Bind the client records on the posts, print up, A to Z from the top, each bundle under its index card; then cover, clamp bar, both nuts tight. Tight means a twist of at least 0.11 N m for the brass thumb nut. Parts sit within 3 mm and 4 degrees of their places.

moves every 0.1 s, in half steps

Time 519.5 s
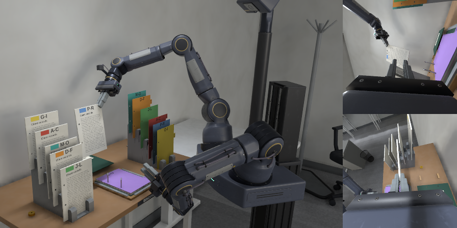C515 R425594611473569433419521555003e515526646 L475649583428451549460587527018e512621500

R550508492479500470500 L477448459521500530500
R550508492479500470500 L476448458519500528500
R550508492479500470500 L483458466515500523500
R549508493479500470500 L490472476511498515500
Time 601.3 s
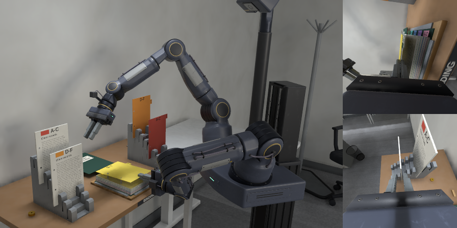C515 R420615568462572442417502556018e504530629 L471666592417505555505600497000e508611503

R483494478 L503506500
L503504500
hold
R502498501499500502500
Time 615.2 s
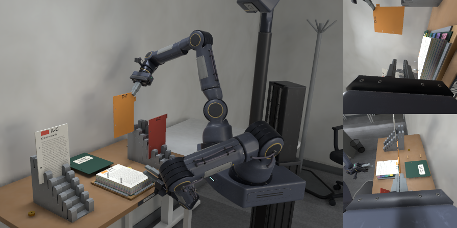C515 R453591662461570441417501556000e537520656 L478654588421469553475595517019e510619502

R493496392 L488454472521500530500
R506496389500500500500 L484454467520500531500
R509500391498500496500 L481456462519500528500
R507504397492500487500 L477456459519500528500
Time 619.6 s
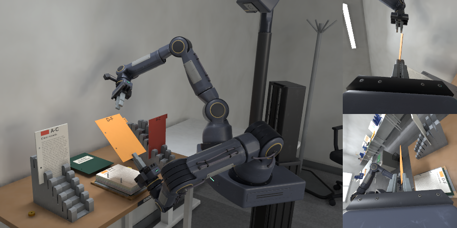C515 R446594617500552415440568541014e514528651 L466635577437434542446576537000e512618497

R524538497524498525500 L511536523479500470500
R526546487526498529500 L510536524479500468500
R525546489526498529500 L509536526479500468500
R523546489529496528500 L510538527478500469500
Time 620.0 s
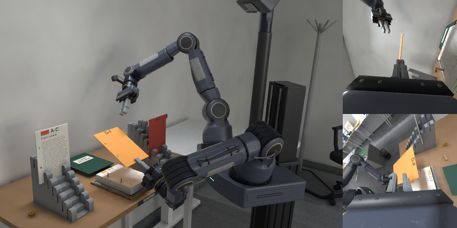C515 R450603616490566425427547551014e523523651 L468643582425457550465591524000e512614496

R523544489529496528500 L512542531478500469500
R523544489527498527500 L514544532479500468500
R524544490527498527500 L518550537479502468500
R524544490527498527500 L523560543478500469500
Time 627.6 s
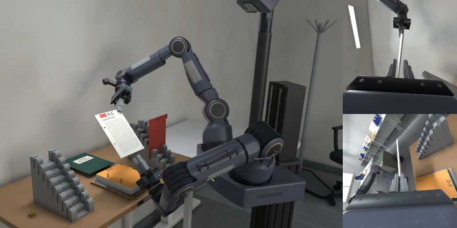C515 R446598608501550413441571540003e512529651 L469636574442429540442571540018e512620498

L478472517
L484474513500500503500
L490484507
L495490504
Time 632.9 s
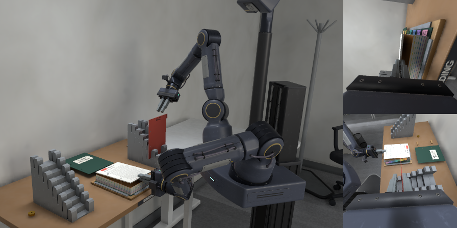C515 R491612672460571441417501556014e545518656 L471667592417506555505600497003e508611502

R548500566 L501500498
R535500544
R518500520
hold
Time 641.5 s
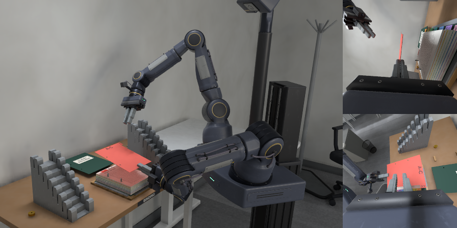C515 R455614614477576439419520555014e529521652 L471653589418485555487599508000e510610498

R521540491526498526500 L523562543479500470500
R519534491521498522500 L520554537484500474500
R512522494516500516500 L515538528490500483500
R507510497 L510518514494502491500
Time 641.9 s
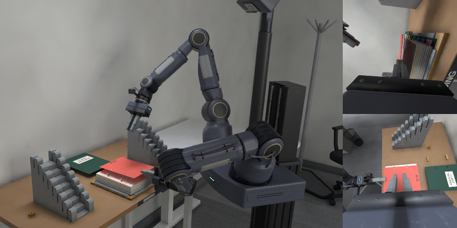C515 R458620612466580450417500556014e534520652 L474663597417505556504600498000e508612505

R504502498502500501500
L501498498500500500500
hold
R503498500 L501498498
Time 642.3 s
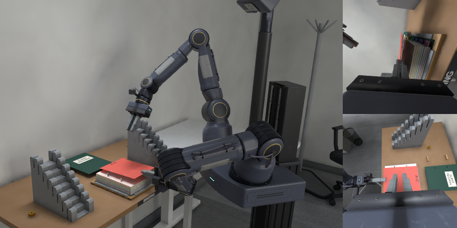C515 R458620612466580450417500556014e534520652 L474664597417506556505600497000e507612505

L497498493
L492498487
L489498485
L489498485
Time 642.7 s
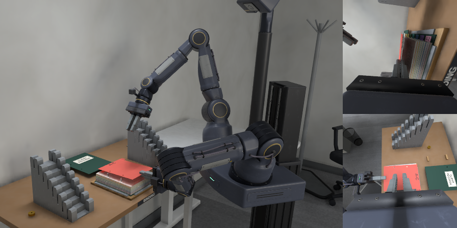C515 R458620612466580450417500556014e534520652 L472664594417505556505600497000e508610504

L490498486500498500500
L495498489
L497500493
L500502497
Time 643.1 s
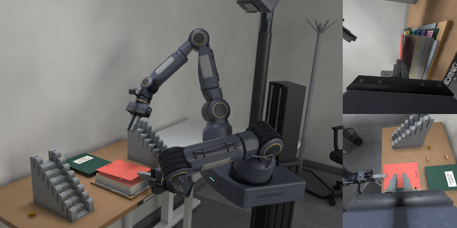C515 R458620612466580450417500556014e534520652 L471664592417506555505600497000e508609502

L501506498
L503508500
L501510498
L501510498
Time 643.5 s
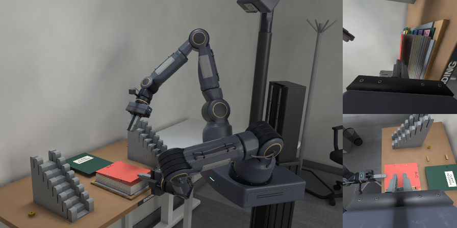C515 R458620612466580450417500556014e534520652 L471666592417506555505600497000e508611502

L503506500
L503502500
hold
L503500500
hold
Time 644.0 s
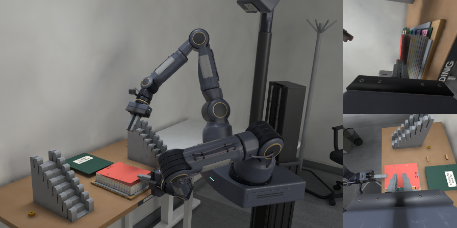C515 R458620612466580450417500556014e534520652 L471667592417506555505600497000e508612503

hold
L501498498500500500514
L501498498500500500507
hold
hold
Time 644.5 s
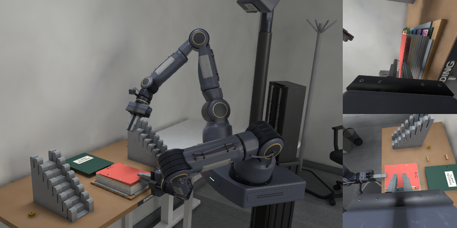C515 R458620612466580450417500556014e534519652 L471667592417505555505600497014e508611503

hold
hold
L504498501
L513498499
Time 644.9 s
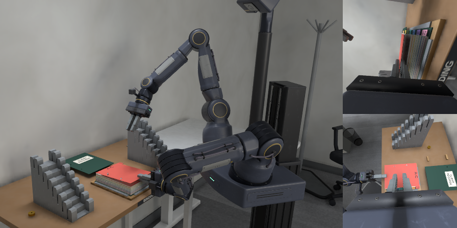C515 R458620612466580450417500556014e534520652 L471667592417506555505600497004e508612503

L525496496
L539494491497504500500
R504498498502498501540 L544490487492508501500
R505500489507492500540 L531482473479520505500
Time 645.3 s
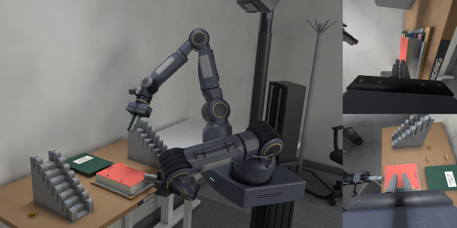C515 R458620612466580450417500556014e534519652 L478666591418507557505600494004e509610501

R508504479511486498540 L516474460467532506500
R509508470517478497540 L509470453458540507500
R513510465521474498540 L508468451458542507540
R514510463521472498540 L508470451459540505540
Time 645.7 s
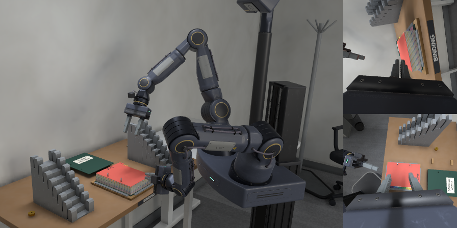C515 R460622605476587457408495540056e531519649 L480659580438524575493593464004e512582495

R514510463522472496540 L509472453459540505540
R514510463522472496537 L510470451458540507540
R515510462522470496500 L508470447457540506540
R513508465521470498500 L508472447459540505540
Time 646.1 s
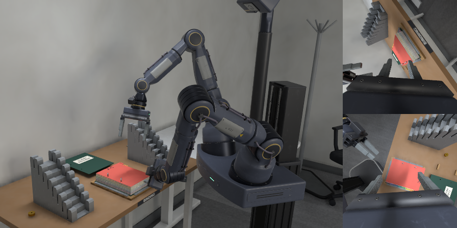C515 R462625597487594468402492518100e526520642 L482653569460547579475577441044e522557494

R513508465521472498500 L508472447459540505540
R511510464521472495500 L508472444458540504540
R511510464522472496500 L508470444457540506540
R512508467521472498500 L509472445459540505529
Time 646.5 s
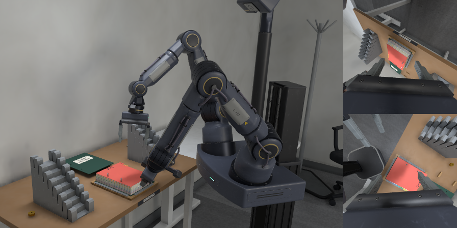C515 R464627590495598482400494495100e521521633 L484647557479569569453555431084e532540503

R512508467521472498500 L509472445459540505500
R511508464522472496500 L506470443458540504500
R512508467521472495500 L506470443458540504500e523464561
R509506474515478496500 L507470441459542505500e521472554
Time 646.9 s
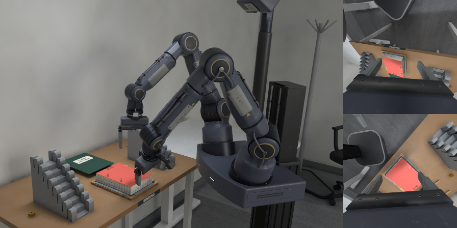C515 R466629582500600497403499474100e517522622 L485641544494587549431531435100e538530516

R507504483511484498500 L507468441459542505500
R504502491 L507468441458540504500
L506466440458540504500
R502498501 L503468441458540504500
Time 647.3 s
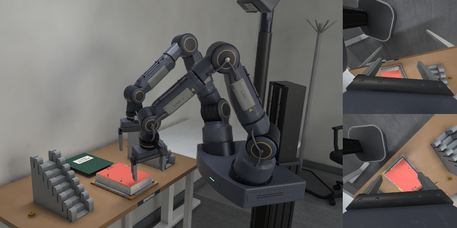C515 R467630580500600501405500469100e516523619 L485634530500598521413510452100e544525524

L502468442459540503500
L503474455466532503500
L503480468477522501500
L503490485490510500500
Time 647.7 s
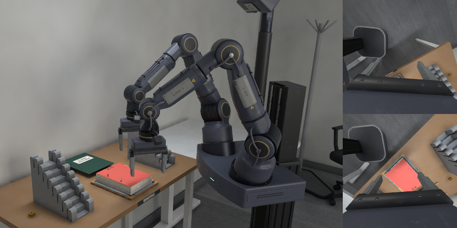C515 R467630581500600501405500469100e516523619 L485629521500600499405500470100e547522528

hold
hold
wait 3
L503500502
hold
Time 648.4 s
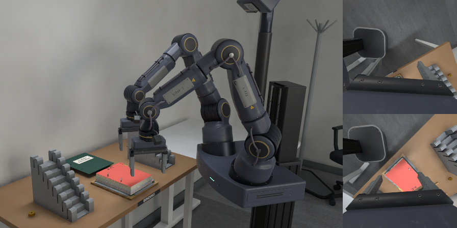C515 R467630581500600500405500469100e516523619 L485629521500600499405500470100e548522529

L503500502497502500500
hold
L503498500500500500500
B501500498
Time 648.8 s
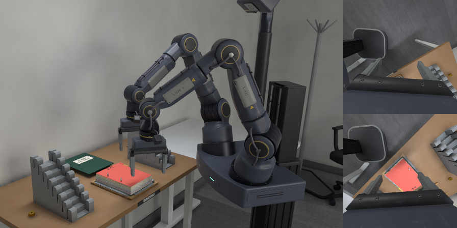C515 R467630581500600500405500469100e516523619 L486629521500600498404500471100e548522529

B504502491
B509505481
L500500500 B513507470
B518508460
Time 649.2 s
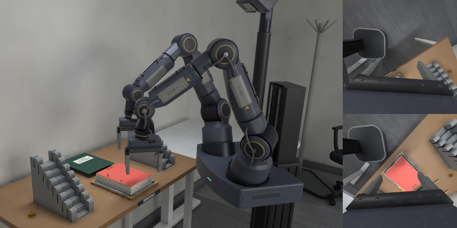C515 R464630584500600501403500474100e515524620 L480629524500600499403500476100e542522528

B522510452
B525512444
B528513436
B531514431
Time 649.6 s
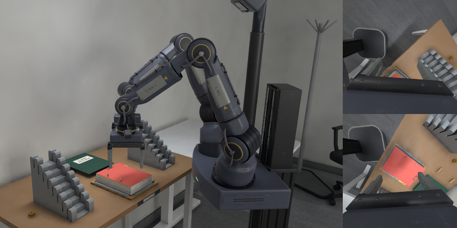C515 R457630597500600500400500491100e513523623 L462629535500600499400500492100e524522529

B534515426
B536516421
B535516422
B536516421
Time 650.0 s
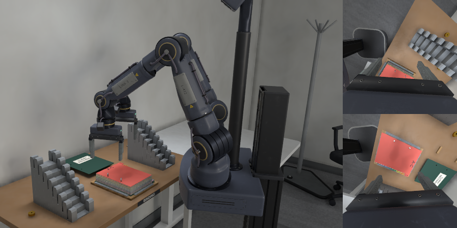C515 R450630615501600500401500514100e511523628 L441629554500600499401500515100e500522534

B536516420
B535515423
B534515426
B531514431
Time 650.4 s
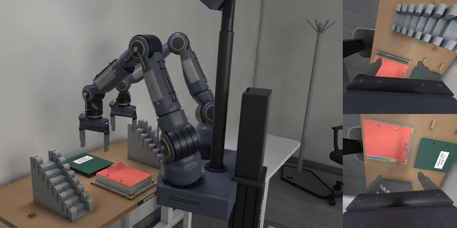C515 R448630636500600500407500537100e510523634 L425629578499600499407500538100e478522545

B528513437
B525511444
B522510452
B517508461
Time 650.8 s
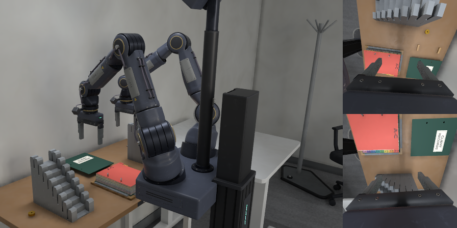C515 R449630651500600500415500552100e511523638 L417629598499600499415500553100e463522556

B513506471
B509504480
hold
hold
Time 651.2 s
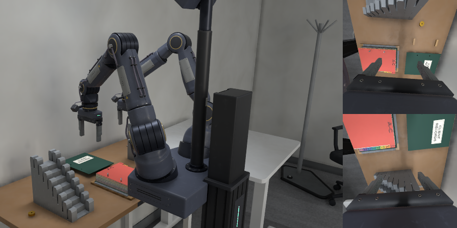C515 R451630656501600500418500557100e511523640 L415629605499600499419500558100e459522560

hold
hold
hold
R484518506 L487518511
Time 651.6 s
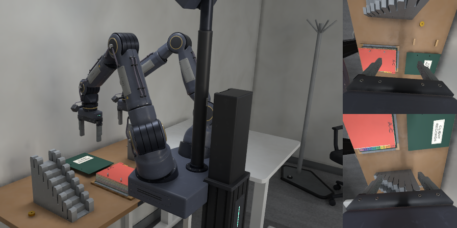C515 R451630656501600500418500557100e511523640 L415629605499600499419500558100e459522560

R465538514 L472538522
R447556523 L457558533
R437564526 L448566539501498498500
R434570527 L445572542
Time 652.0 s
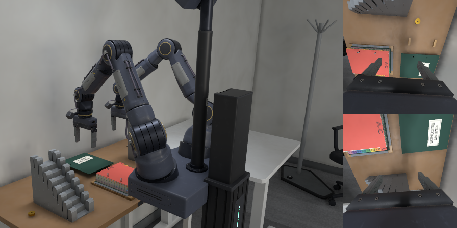C515 R440641661501600500418501557100e497532643 L406640612500600499418501558100e450531571

R434570527500498503500 L447572543502498501500
R433572528 L447572543502498501500
R430572529 L444572544
R431570527 L443572543503498500500e456586545
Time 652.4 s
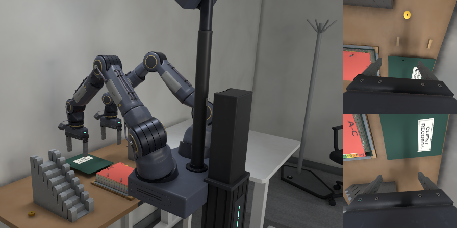C515 R425657667501600500417501556100e482548647 L394656621500600499418501557100e439547582

R435566525 L448570542
R450554521500498500500 L460554533
R465538514 L472538522
R483516507500500503500 L487516511
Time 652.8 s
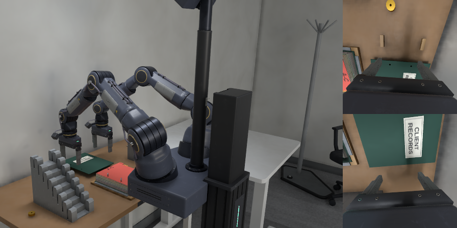C515 R413669672501600500417501556100e473564649 L385669629501600500417501556100e432562588

hold
hold
hold
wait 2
R503498500 L500496500
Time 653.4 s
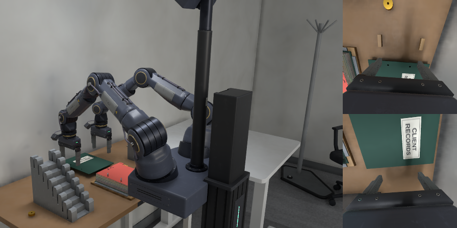C515 R413670672500600500417500556100e473565650 L384670629500600500417500556100e432563588

R502498501 L498496499
R502498501
hold
hold
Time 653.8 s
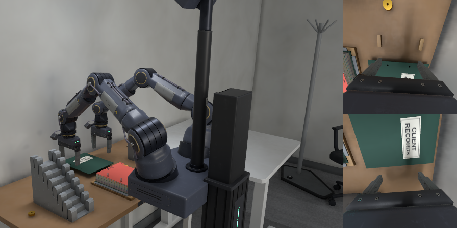C515 R413670672500600500417500556100e473565650 L384669629500600500417500556100e432563588

R502510497 L503510500
R501524496 L504524501
R501538496 L504538501
R500544493 L506544502500498500500
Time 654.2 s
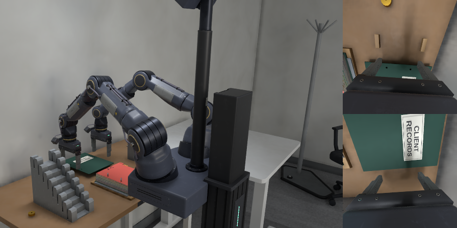C515 R413676671500600500417500556100e472568650 L384676630500600500417500556100e431567589

R499536492 L508536503
R497522490 L508524506
R499510492 L505512506
R497504493 L505504503
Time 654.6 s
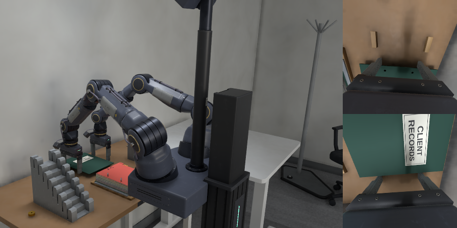C515 R412681670500600500417500556100e470573649 L385681631500600500417500556100e431571591

hold
R500498497
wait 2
R500488497 L504488501
R501468496 L506468502
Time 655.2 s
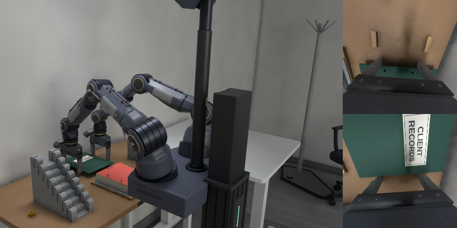C515 R412679670500600500417500556100e470572649 L385679631500600500417500555100e431571591

R503446492 L510446500
R512430487 L517430493
R530434472 L536434481
R553454457 L560456464
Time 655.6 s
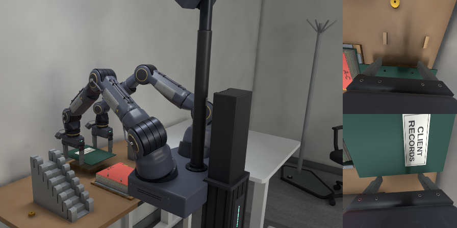C515 R415668668500600500417500556100e474561647 L388668629500600500417500555100e434559588

R569476444 L575476453
R577488440 L583490449
R580494436 L587496447
R580496436 L586496446
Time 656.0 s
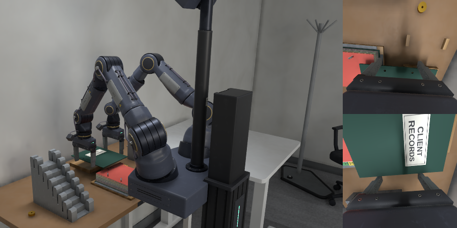C515 R431665657500600500417500556100e481547642 L405665618500600500417500555100e441546583

R580498436 L586496446
R582498436 L588498445
R581496438 L588498445
R579496438 L586498446
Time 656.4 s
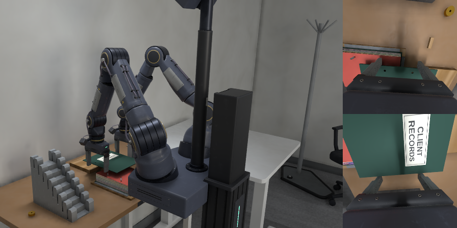C515 R449665644500600500417500556100e486538636 L422665606500600500417500555100e448537579

R580498436 L586498446
R579498438 L584498447
R571498445 L576498451
R552498458 L557496465
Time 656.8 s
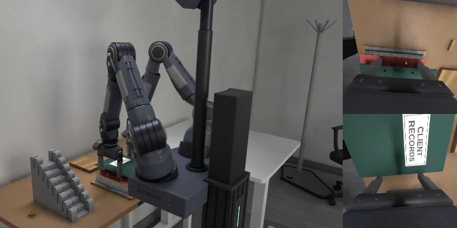C515 R467665632500600500417500556100e490532629 L440665593500600500417500556100e454532576

R530498472 L537498480
R512498487 L517498493
hold
hold
R497498493
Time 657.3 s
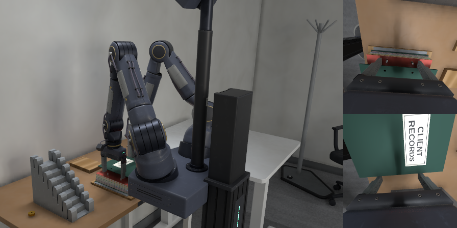C515 R470665630500600500417500556100e491531627 L443665591500600500417500555100e456531575

R493500490 L500500497
R489502485 L494502491
R487502481 L491504489
R487502481 L492504487
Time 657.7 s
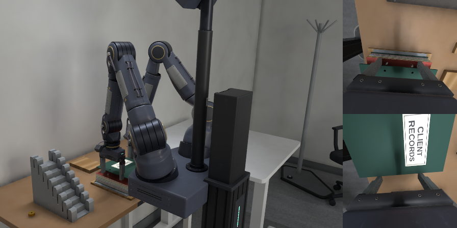C515 R468666628501600500417500556100e490532625 L442666589500600499417500556100e454531575

R489502485 L493502490502502501500
R491502489 L495500494
R494502491 L500502497
R496504492 L501504498
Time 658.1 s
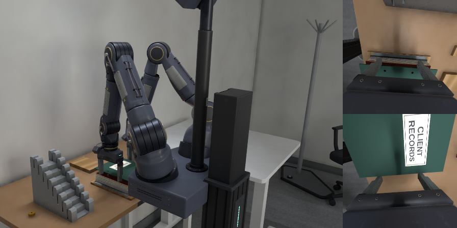C515 R467667626500600500417500556100e489533624 L440667587499600500417500556100e452532574

R496506495 L502506501
R498510496 L503510502
R498510496 L503512502
R498510496 L503512502
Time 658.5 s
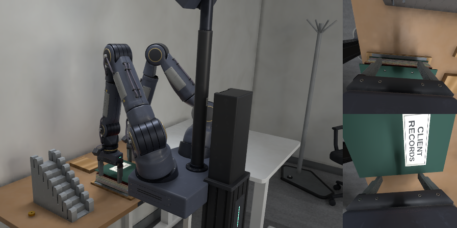C515 R467669626501600500417500556100e487535624 L440669587499600500417500556100e451533576

R498512496 L503510502
R498512496 L503510502
R496508495 L503508502
R496504495 L503506502
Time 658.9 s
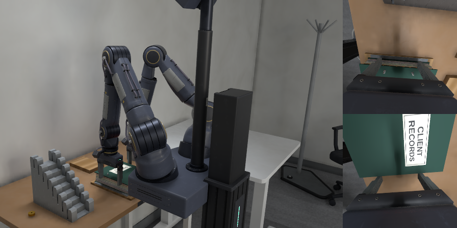C515 R467672626501600500417500556100e484537624 L440671587499600500417500556100e450535577

hold
hold
R498498496
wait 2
R502496501 L500496497
R505490506 L495490494
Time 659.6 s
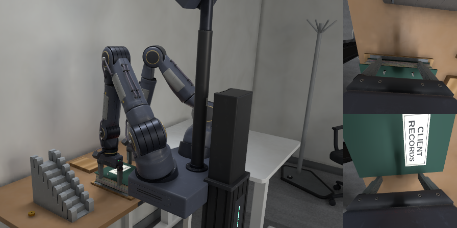C515 R467672626500600500417500556100e484537624 L440672587499600500417500556100e449536577

R507468510 L493468493501498498500
R505446513500498500460 L488450496498494499460
R501432533500490500460 L462448512497476500460
R498430558500480500460 L433458528496456502460
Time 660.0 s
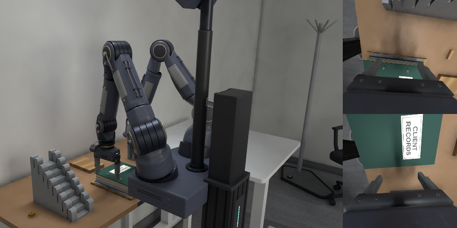C515 R467662630500600500415500553100e494529627 L435663587500600499413500549093e452530571

R494434574500474500500 L420472536493446503460
R493436579501472498460 L416480536492442501461
R493436579501472498460 L415488530492442501500
R492434580500470500469 L412494521494440501500e482538539
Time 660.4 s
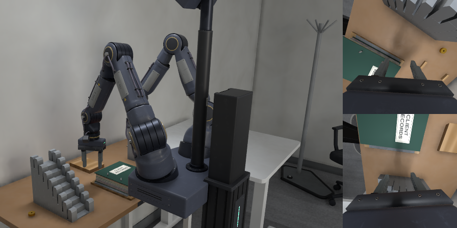C515 R465647647500600500406500535060e508524638 L417658594501600494400501509060e451533575

R492434580500470500500 L414502514494442501500
R492438580502472501500 L414508510493442500500
R490444583502470501500 L414510507494442498500
R487452591500466500500 L412510506494440498500
